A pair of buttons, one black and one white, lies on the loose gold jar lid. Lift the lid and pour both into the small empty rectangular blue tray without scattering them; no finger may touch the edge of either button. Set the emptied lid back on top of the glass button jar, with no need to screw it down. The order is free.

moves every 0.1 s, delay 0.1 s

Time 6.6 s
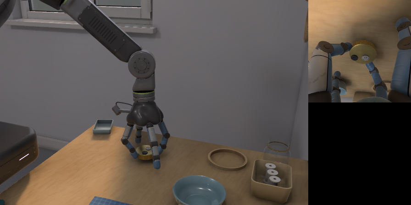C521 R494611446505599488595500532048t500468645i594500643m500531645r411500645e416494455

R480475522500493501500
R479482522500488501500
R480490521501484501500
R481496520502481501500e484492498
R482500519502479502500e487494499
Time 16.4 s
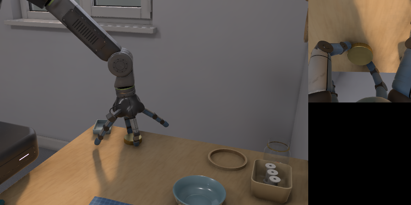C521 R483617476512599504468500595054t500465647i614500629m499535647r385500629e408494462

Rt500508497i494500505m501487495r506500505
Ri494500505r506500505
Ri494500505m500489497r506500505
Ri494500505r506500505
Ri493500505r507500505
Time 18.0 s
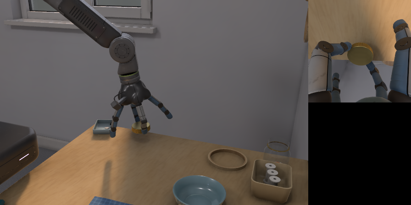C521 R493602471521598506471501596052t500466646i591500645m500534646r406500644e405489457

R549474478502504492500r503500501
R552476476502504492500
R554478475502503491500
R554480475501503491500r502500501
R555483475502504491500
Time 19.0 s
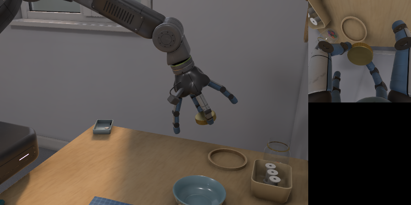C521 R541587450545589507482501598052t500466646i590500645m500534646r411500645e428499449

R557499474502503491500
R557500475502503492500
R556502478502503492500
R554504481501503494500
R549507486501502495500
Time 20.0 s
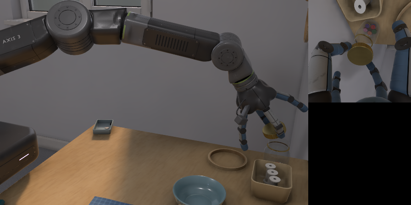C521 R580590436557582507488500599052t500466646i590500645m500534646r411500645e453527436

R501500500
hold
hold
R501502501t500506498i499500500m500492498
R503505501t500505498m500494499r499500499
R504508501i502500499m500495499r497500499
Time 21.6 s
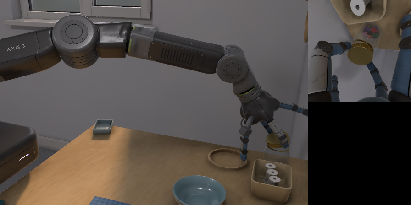C521 R582597437557582507488500599054t500465646i603500638m500535646r398500638e456535434

R504505501r498500499
Ri501500499m500497500
R501504500
hold
hold
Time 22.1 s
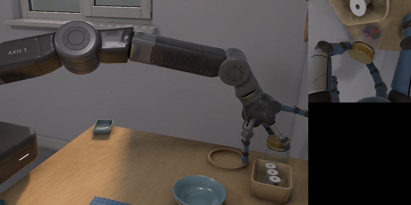C521 R584599437558581507488500599054t500465646i604500637m500535647r396500637e456537433

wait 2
Rt500501500m500499500
Rt500499500m500501500
Rt500498500m500502500
Rt500498500m500502500
Rt500497500m500503500
Ri502500498m500504500r498500498
Rt500498500i506500496m501503500r494500495
Ri508500495r492500494
Ri507500495r493500494
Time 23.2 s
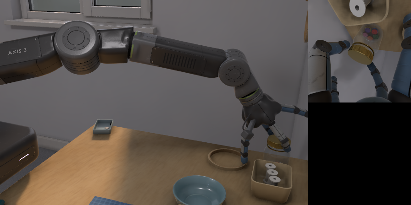C521 R583599437557581507488500599063t500461646i608500634m500540647r393500635e456537433

Rt500497500i504500496m500502499r495500496
R499497500t500493500m500507499
R498493500t500493500i504500496
R495486500i502500498m500505500
R492479500500500501500
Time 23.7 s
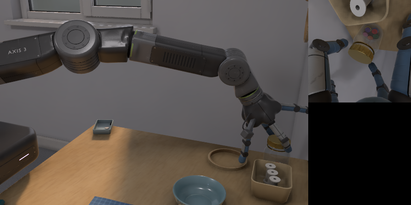C521 R583598437558581507488500599076t500454646i611500633m500546646r386500629e456535434

R486470501499500503500
R480464501499500505500i502500498
R475462502499500506500i505500495
R474465502499500507500e485468506
R478473502499500506500
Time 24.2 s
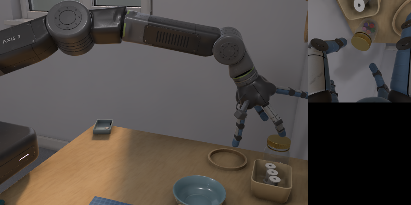C521 R575584437553584507488500599077t500453646i609500634m500547646r386500629e450522438

R485481502500501505500
R492490501
hold
hold
hold
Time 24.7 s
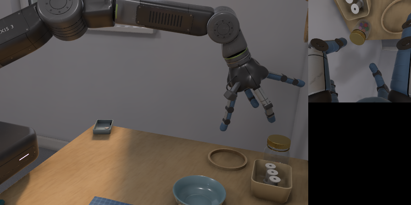C521 R570578438549587506488500599077t500453646i610500633m500547646r386500629e448518438

hold
hold
hold
hold
hold
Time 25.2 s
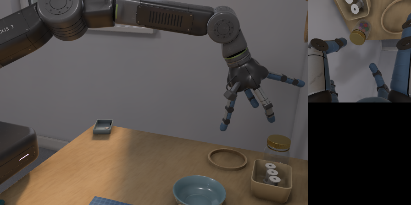C521 R570578438549587506488500599077t500453646i610500633m500547646r386500629e448518438

hold
hold
hold
hold
hold
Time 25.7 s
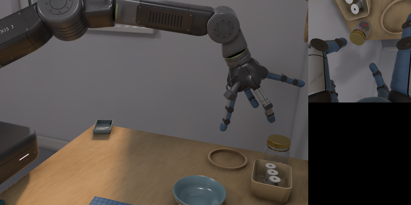C521 R570578438549587506488500599077t500453646i610500633m500547646r386500629e448518438

done
